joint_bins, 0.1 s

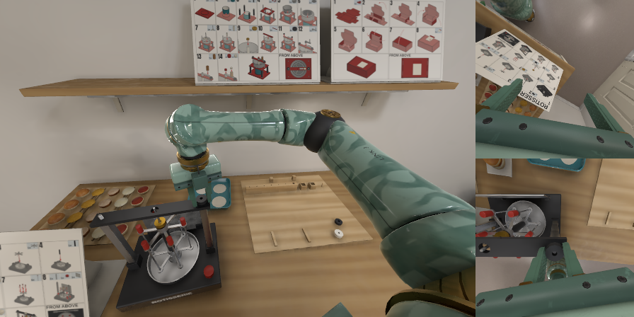R joints 97 25 -87 101 134 -115 -65, 421 -72 1215, 0 0 -100, 0 -100 0, 29. L joints 118 58 -93 42 144 -148 42, 449 601 1352, 0 0 -100, -1 100 0, 110. Torso joints 490. Base. Head -25 34. Camera 106 -37 1547, 76 -35 -55, -42 -91 0

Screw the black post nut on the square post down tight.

135 128 120 127 129 137 162 0 128 128 128 128 128 128 128 255 128 128 128 128 128 128
